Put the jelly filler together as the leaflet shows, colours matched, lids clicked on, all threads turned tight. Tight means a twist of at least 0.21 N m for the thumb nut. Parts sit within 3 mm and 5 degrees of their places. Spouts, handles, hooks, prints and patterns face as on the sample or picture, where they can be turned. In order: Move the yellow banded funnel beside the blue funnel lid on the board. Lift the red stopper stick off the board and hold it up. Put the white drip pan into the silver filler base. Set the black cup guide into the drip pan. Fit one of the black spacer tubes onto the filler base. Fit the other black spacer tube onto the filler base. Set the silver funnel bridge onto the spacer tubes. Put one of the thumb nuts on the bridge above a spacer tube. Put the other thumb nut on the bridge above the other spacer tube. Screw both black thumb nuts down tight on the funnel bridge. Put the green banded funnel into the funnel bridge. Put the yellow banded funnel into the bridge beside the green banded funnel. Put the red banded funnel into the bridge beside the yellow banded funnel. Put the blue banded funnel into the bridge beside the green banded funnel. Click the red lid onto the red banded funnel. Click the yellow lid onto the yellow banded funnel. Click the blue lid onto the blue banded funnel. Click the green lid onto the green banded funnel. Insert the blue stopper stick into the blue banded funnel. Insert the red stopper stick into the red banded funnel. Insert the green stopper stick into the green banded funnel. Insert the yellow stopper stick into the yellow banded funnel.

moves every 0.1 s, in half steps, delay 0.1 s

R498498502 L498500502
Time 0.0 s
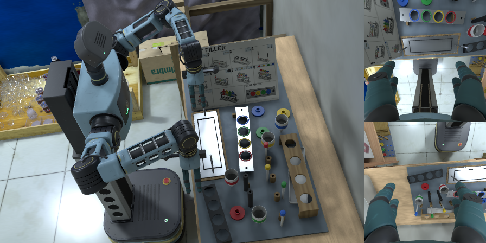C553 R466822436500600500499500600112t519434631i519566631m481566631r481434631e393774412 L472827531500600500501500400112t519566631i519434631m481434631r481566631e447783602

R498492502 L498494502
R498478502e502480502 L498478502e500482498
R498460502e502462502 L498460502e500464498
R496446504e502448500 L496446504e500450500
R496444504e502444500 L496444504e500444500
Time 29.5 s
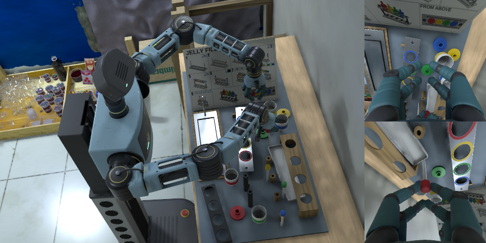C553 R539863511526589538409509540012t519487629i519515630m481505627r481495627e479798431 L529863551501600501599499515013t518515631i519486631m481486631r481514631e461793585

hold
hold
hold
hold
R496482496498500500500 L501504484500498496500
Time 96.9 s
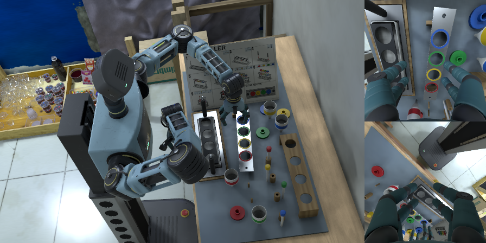C553 R453848478500600501424499565029t518477631i519523631m481522631r481478631e468763409 L509877527498600500600502502069t518543631i519457631m481458631r481542631e461808584

L537558462500512496500
L515548481
L504534494
L500520498
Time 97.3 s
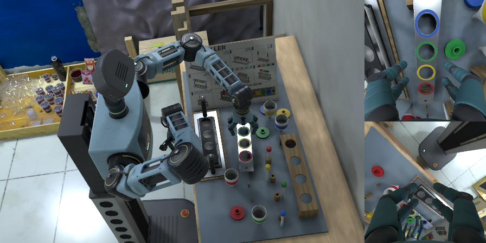C553 R452848478500600501424499565029t518477631i519523631m481522631r481478631e468763409 L514885522499600500600501497069t518543631i519457631m481458631r481542631e465812579

hold
hold
hold
hold
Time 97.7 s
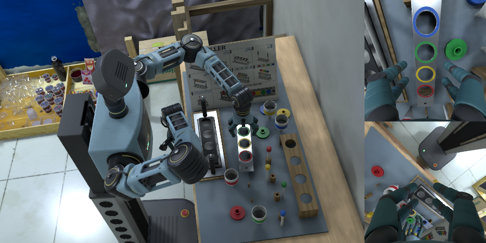C553 R452848478500600501424499565029t518477631i519523631m481522631r481478631e468763408 L514886522500600500600500497069t518543631i519457631m481458631r481542631e465813579

L498508498
L500520498
L500538498500500498500
L500548498
L498548498
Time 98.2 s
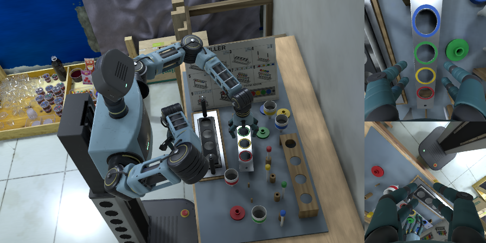C553 R452848478500600501424499565029t518477631i519523631m481522631r481478631e468763408 L514891522500600500600500497069t518543631i519457631m481458631r481542631e466815578

L498540498
L500528498
L498518498
L498510498
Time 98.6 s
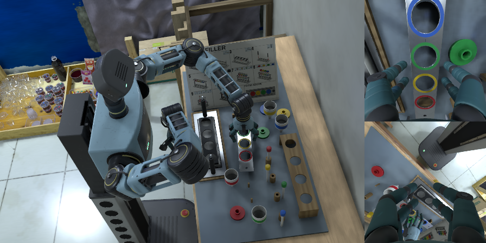C553 R452848478500600501424499565029t518477631i519523631m481522631r481478631e468763408 L514897522500600500600500497069t518543631i519457631m481458631r481542631e466817576

hold
hold
Lt500495500i500506500m500506500r500494500
Lt500489500i500512500m500512500r500488500
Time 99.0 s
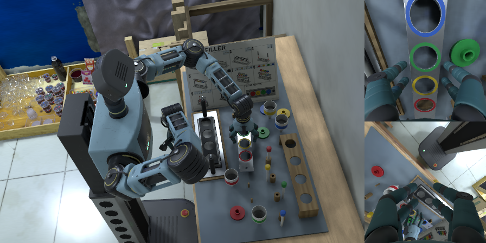C553 R452848478500600501424499565029t518477631i519523631m481522631r481478631e468763408 L514898522501600500600499497069t518543631i519458631m481458631r481542631e466817576

Lt500489500i500512500m500512500r500488500
Lt500497500i500505500m500505500r500495500
Lt500489498i500519497m500519497r500482497
Lt500478494i500534489m500534489r500466489
Lt500472491i500543483m500543483r500457483
Li500542483m500542483
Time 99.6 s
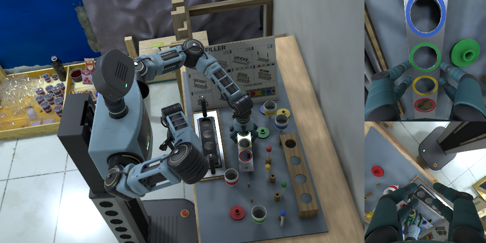C553 R453848478500600501424499565029t518477631i519523631m481522631r481478631e468763408 L514898522501600500600499497051t518533631i519466631m481466631r481534631e466817576

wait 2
L498480500
L498460500
L498426500
L498398498
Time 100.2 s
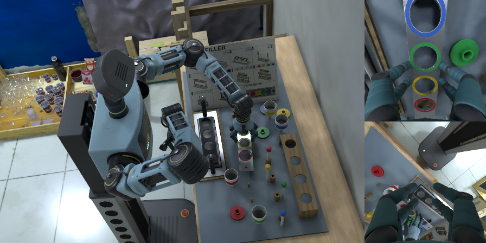C553 R453848478500600501424499565029t518477631i519523631m481522631r481478631e468763408 L514893522501600500600499497051t518533630i519466631m481466631r481534631e465815577

L498380498500502500500
L496374498500508500500
L492386499500518500500e497452514
L488404499500530500500
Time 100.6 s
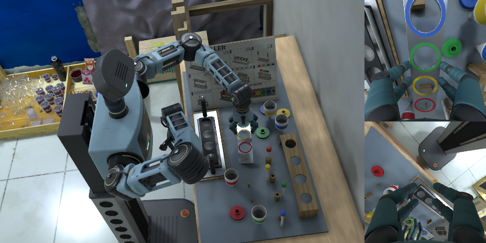C553 R452848478500600501424499565029t518477631i519523631m481522631r481478631e468763408 L514875522501600500600499494051t518533630i519466631m481466631r481534631e465808580

L486434499502542500500
L486458499502548500500
L484476499502552500500
L484486499500552500500
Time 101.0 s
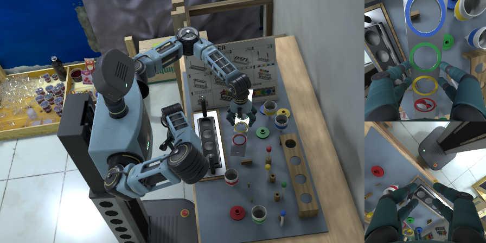C553 R452848478500600501424499565029t518477631i519523631m481522631r481478631e468763408 L512867522501600500596499474051t518533630i519466631m481466631r481534631e464805582

L484488499500554500500
L484490499500554500500
L484488499500554500500
L484490499500552500500
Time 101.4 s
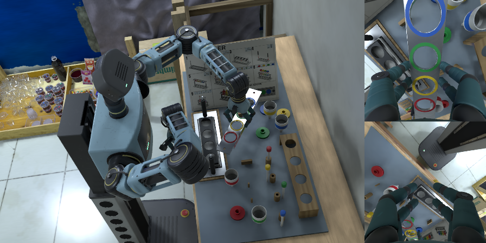C553 R452848478500600501424499565029t518477631i519523631m481522631r481478631e468763408 L510865522501600500582499443051t518533630i519466631m481466631r481534631e463804583

L484488501500552500500
L484490501500552500500
L484488501500552500500
L482490499500552500500
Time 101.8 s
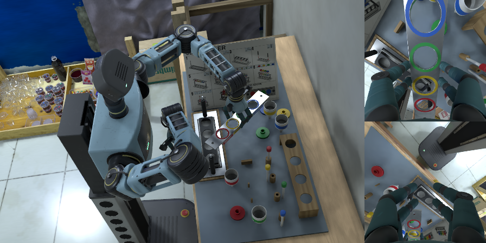C553 R452848478500600501424499565029t518477631i519523631m481522631r481478631e468763408 L508864523501600499563499422051t518533630i519466631m481466631r481534631e462804584

L484488499500552500500
L482490499500554500500
L484488499500554500500
L484490499500552500500e496488506
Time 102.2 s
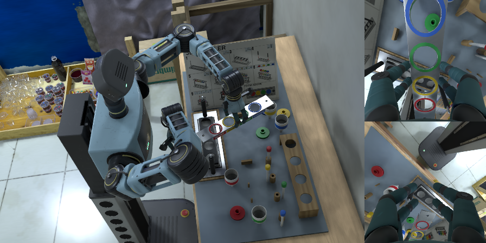C553 R452848478500600501424499565029t518477631i519523631m481522631r481478631e468763408 L505862523501600499538499407051t518533630i519466631m481466631r481534631e461803585

L484490499500552500500e498490502
L482490499500552500500
L484488499502554500500
L484488499500554500500
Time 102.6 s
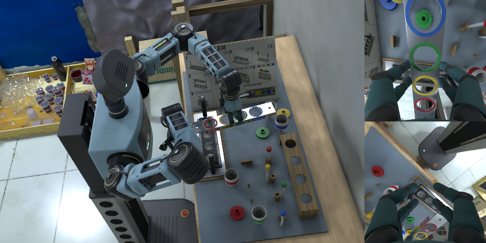C553 R453848478500600501424499565029t518477631i519523631m481522631r481478631e468763408 L503861523500600499513499401051t518533630i519466631m481466631r481534631e460802586

L484488499500552500500
L484490501500552500500
L484490501500552500500
L482490499500554500500
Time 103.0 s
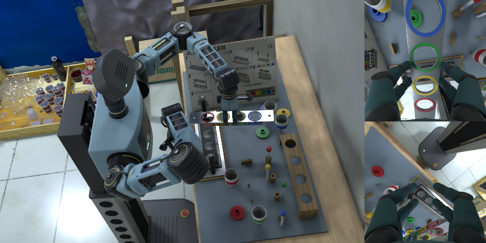C553 R452848478500600501424499565029t518477631i519523631m481522631r481478631e468763408 L501860523500600499484499401051t518533630i519466631m481466631r481534631e459802587

L482488499500554500500
L484488499500552500500
L484488499500552500500
L484490499500552500500
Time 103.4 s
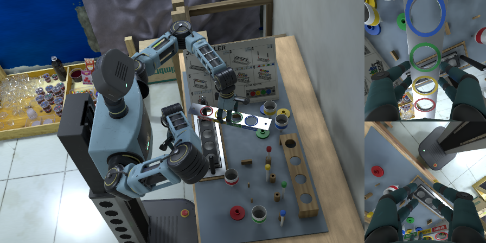C553 R452848478500600501424499565029t518477631i519523631m481522631r481478631e468763408 L499858523500600499453499412051t518533630i519466631m481466631r481534631e458801588

L484490499500552500500
L484490499500552500500
L484490499500554500500
L484488499500554500500e498492504
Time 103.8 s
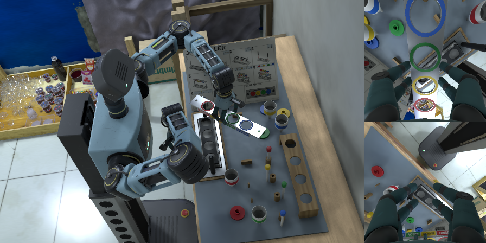C553 R452848478500600501424499565029t518477631i519523631m481522631r481478631e468763408 L496857523499600499429499429051t518533630i519466631m481466631r481534631e457801589

L484488499500554500500t500474493e496492504
L482488499500552500500e496492504
L482490499500552500500e494494504
L482490501500552500500
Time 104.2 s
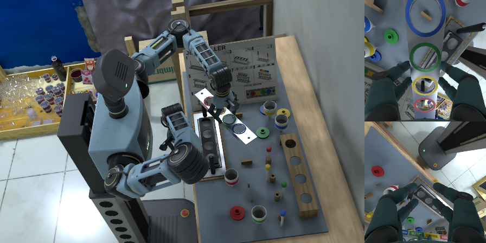C553 R452848478500600501424499565029t518477631i519523631m481522631r481478631e468763408 L494856523499600499414499450051t518533630i519466631m481466631r481534631e456800590

L484490501500552500500
L484490499500552500500
L486494499500546500500
L488500499502540500500
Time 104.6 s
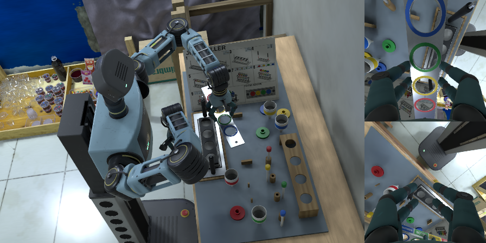C553 R452848478500600501424499565029t518477631i519523631m481522631r481478631e468763408 L492854524499600499402499479051t518533630i519466631m481466631r481534631e455800590

L490516499502528500500
L492530497
L494532498500508500500
L496524498
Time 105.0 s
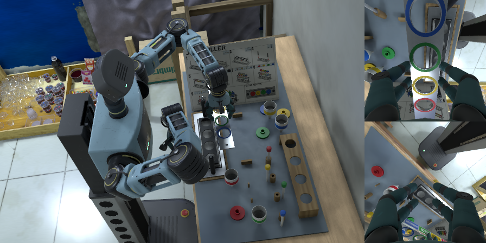C553 R452848478500600501424499565029t518477631i519523631m481522631r481478631e468763408 L491858524499600500400499491051t518533630i519466631m481466631r481534631e455801590

L498514498
hold
hold
hold
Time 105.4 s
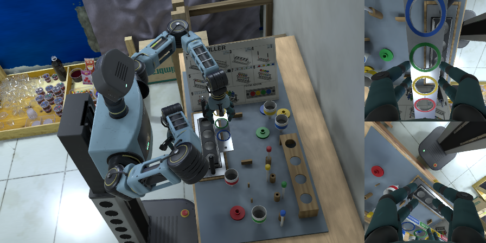C553 R452848478500600501424499565029t518477631i519523631m481522631r481478631e468763408 L491860524499600500400499492051t518533630i519466631m481466631r481534631e455802591

hold
L482498497
L464500496
L438502494500502498500
L422504493502502498500
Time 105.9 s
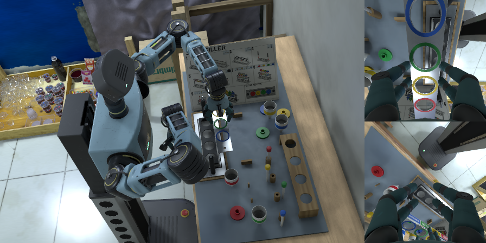C553 R453848478500600501424499565029t518477631i519523631m481522631r481478631e468763408 L487861523499600500400499492051t518533630i519466631m481466631r481534631e453802592

L422512493502502498500
L434522494
L456530495
L476534496
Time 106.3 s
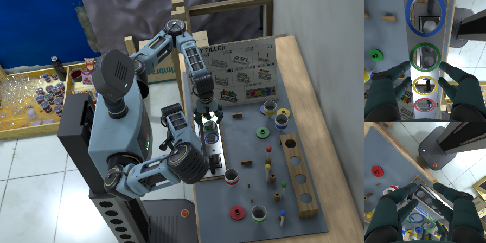C553 R452848478500600501424499565029t518477631i519523631m481522631r481478631e468763408 L477863522500600501400500493051t518533630i519466631m481466631r481534631e450804594

L490530497500500500500
L496522498
L496512500
hold
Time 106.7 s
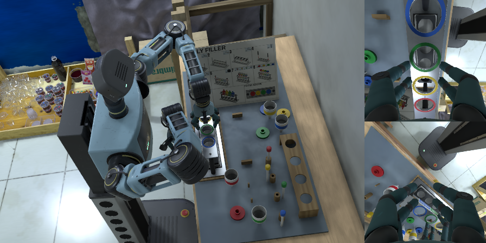C553 R453848478500600501424499565029t518477631i519523631m481522631r481478631e468763408 L475868522500600501400500493051t518533630i519466631m481466631r481534631e450805594

hold
L498498498
L498498498
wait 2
L498504498
L498510498
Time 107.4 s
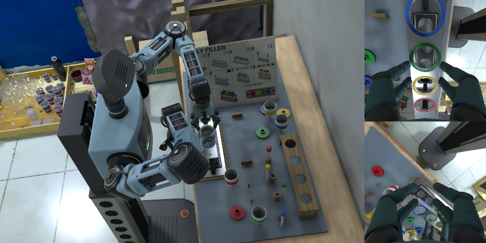C553 R452848478500600501424499565029t518477631i519523631m481522631r481478631e468763408 L475869522500600501400500493051t518533630i519466631m481466631r481534631e450806594

L498516498e502500500
L498516498e504500496
L498514498
L498510498
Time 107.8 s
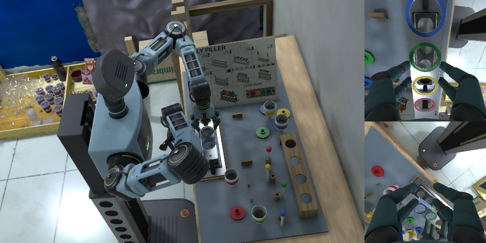C553 R452848478500600501424499565029t518477631i519523631m481522631r481478631e468763408 L475871522500600501400500493051t518533630i519466631m481466631r481534631e451806593

hold
hold
hold
hold
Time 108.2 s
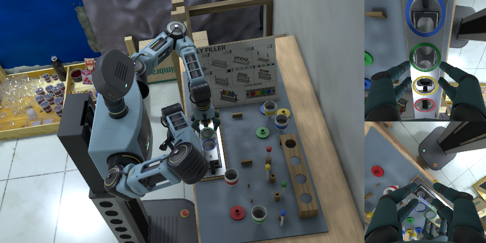C553 R452848478500600501424499565029t518477631i519523631m481522631r481478631e468763408 L475872522500600501400500493053t518534631i519465631m481465631r481534631e451806593

L498500498t500481496i500533489m500533489r500468490
Lt500493499i500512498m500512498r500489498
Lt500501500i500499500m500499500r500501500
Lt500503500i500497500m500497500r500503500
Lt500505500i500495500m500495500r500505500
Lt500507500i500494500m500493500r500507500
Lt500505500m500495500r500505500
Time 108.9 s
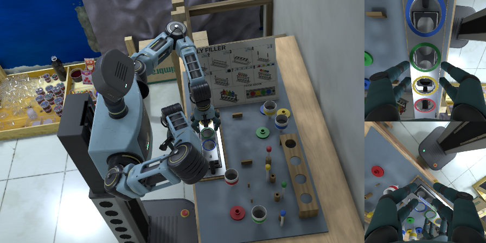C553 R452848478500600501424499565029t518477631i519523631m481522631r481478631e468763408 L475873522500600501400500493065t518541631i519460631m481460631r481540631e451806593

Li500497500
L498496500i500499500
L498482500
L500462504500498500500
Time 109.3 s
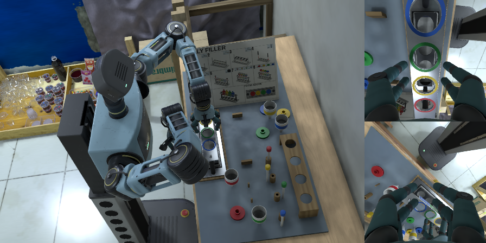C553 R452848478500600501424499565029t518477631i519523631m481522631r481478631e468763408 L475872522500600501400500493067t518542631i519458631m481458631r481542631e451806593

L508440525500492500500
L521422550500482500500t501493501i500506500m500506500r500494500
L533414578500472500500t501487501i500512500m500512500r500488500
L542414597500466500500t500488500i500512500m500512500r500488500
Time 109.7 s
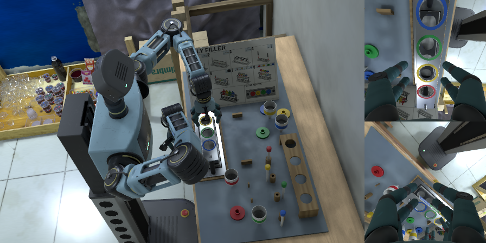C553 R452848478500600501424499565029t518477631i519523631m481522631r481478631e468763408 L478861529500600500401500485057t519536631i519463631m481463631r481537631e445802597

L547416609500462500500t500497499i500505499m500505499r500495499
L550416614500462500500t500488497i500519496m500519496r500481496
L550416614500460500500t500495499i500507499m500507499r500493499
L550416614502460500500t500487498i500518496m500518496r500483496
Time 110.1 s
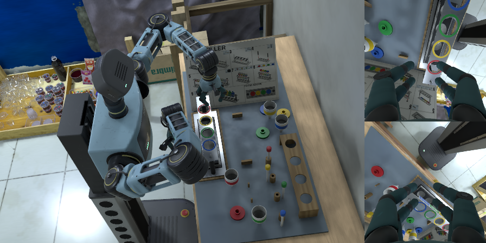C553 R452848478500600501424499565029t518477631i519523631m481522631r481478631e468763408 L487847549500600499407500463030t519524630i519478629m481478629r481522629e434799602

L550416614502460500500t500505502i500494502m500494502r500506502
L548416614502460500500i500492502r500508502
L547420607502462500500
L542428597502466500500
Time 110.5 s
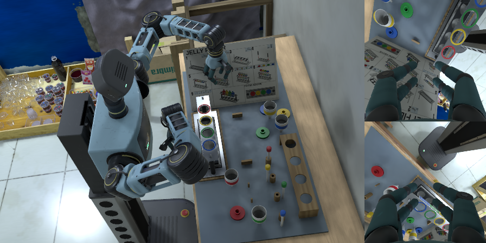C553 R452848478500600501424499565029t518477631i519523631m481522631r481478631e468763408 L495834566500600499417500444039t519528631i519473631m481473631r481527631e430798603

L531444574502474500500
L521460551502482500500
L512478529
L505488512
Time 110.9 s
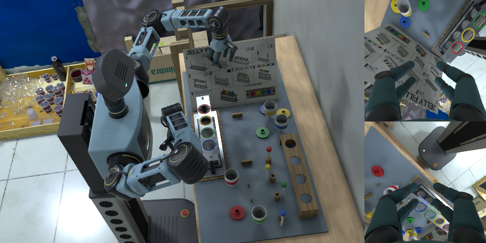C553 R452848478500600501424499565029t518477631i519523631m481522631r481478631e468763408 L498828575500600499423499437041t519529631i519472631m481472631r481528631e431797602

hold
hold
hold
hold
B498505497
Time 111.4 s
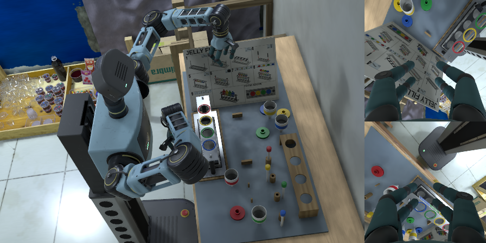C553 R452848478500600501424499565029t518477631i519523631m481522631r481478631e468763408 L499828575500600500423500436041t519529631i519472631m481472631r481528631e431796602

B496514492
B493525486
B491534481
B488543477
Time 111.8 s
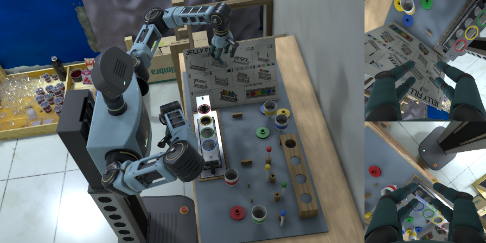C553 R449848486500600501427499568029t518477631i519523631m481522631r481478631e463763415 L500827581500600500420500440041t519529631i519472631m481472631r481528631e433796610

B486549474
B485554471
B485556469
B485557468
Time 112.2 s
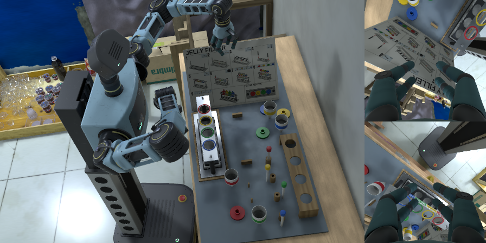C553 R444848503500600501432499574029t518477631i519523631m481522631r481478631e452763432 L503828594500600500416500446041t519529631i519472631m481472631r481528631e439796629

B485556469
B486554470
B487549473
B488542477
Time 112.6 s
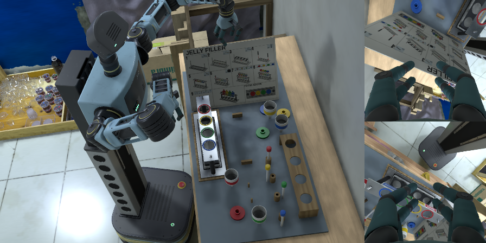C553 R441848522500600501439499580029t518477631i519523631m481522631r481478631e442763451 L507828608500600500411500454041t519529631i519472631m481472631r481528631e447796648

B490534481
B493524486
B496514492
hold
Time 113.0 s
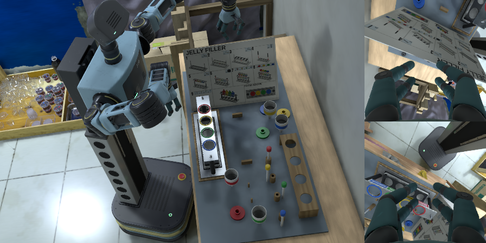C553 R440848531500600501443499582029t518477631i519523631m481522631r481478631e437763459 L510828614500600500409500458041t519529631i519472631m481472631r481528631e452796657

hold
hold
hold
hold
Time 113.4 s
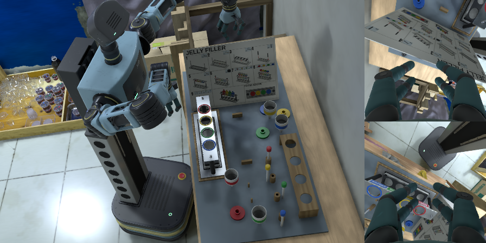C553 R440848531500600501443499582029t518477631i519523631m481522631r481478631e437763460 L510827613500600500409500458041t519529631i519472631m481472631r481528631e452796657

hold
hold
hold
R501498480500496500500t500501500i500499500 L504502504500494500500
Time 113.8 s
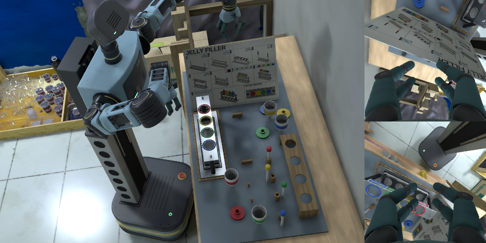C553 R440848531500600501443499582029t518477631i519523631m481522631r481478631e437763460 L510828614500600500409500458041t519529631i519472631m481472631r481528631e451796657

R509496462500492500500 L511508515500488500500
R519494429500486500500 L526518534500476500500
R527492398500482500500 L541524549500466500500
R533490374500476500500 L550530558500456498500
